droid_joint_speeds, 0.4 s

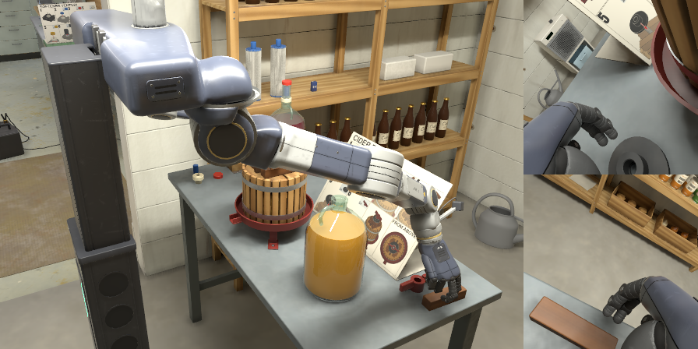R joints 15 68 -118 30 73 -63 128, 624 -282 816, 15 20 -97, -6 -98 -21, 48, tips 15 15 124, 24 78 125, 6 78 125, -10 40 66, -21 39 60. L joints 66 57 -94 47 100 -43 -62, 525 428 816, -3 2 -100, -88 48 4, 56, tips 15 -11 124, 24 -82 125, 7 -83 126, -10 -40 66, -22 -39 60. Torso joints 688. Base. Camera -205 -901 1604, 41 79 -46, 89 -46 0

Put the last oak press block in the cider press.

[-0.10, -0.11, 0.05, -0.21, 0.01, 0.05, -0.06, 0.50, 0.000, 0.000, 0.000, 0.000, 0.000, 0.000, 0.000, 0.000, 0.000, 0.000, 0.000, 0.000, 0.000, 0.000, 0.000, -0.01, 0.00, 0.00, -0.01, 0.00, 0.00, 0.00, 0.41, 0.000, 0.000, 0.000, 0.000, 0.000, 0.000, 0.000, 0.000, 0.000, 0.000, 0.000, 0.000, 0.000, 0.000, 0.000, 0.000, 0.000, 0.000, 0.000]
